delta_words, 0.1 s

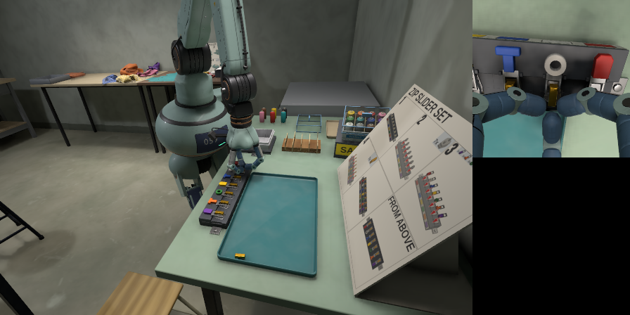R -6 402 653, 0 100 0, 67 0 74, 9, tips 0 -14 131, 12 8 132, -7 5 129. Base. Camera 433, -4 48 88, 100 8 0

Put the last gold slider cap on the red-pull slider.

R up 11 near 1 open 4t500499501i501500500m495503502 B500500500
